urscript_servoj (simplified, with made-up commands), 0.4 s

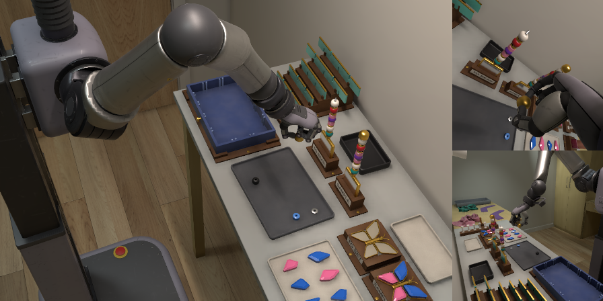R joints 151 26 8 125 64 35 -64, 476 -212 169, 0 0 -100, 92 -39 0, 8, tips 15 24 90, 15 53 92, 5 38 53, -8 35 47. Torso joints 812. Base. Camera -2 -937 1088, 26 61 -75, 92 -39 0
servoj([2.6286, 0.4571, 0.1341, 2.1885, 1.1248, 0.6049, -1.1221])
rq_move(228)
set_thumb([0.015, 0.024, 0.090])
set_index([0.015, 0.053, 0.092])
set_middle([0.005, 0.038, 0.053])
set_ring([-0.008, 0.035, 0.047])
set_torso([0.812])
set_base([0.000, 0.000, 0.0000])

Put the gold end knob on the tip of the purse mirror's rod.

servoj([2.5653, 0.3829, 0.2925, 1.8348, 1.6452, 0.5941, -1.6929])
rq_move(255)
set_thumb([0.015, 0.029, 0.088])
set_index([0.016, 0.046, 0.089])
set_ring([-0.008, 0.036, 0.047])
set_base([0.000, 0.000, 0.0001])
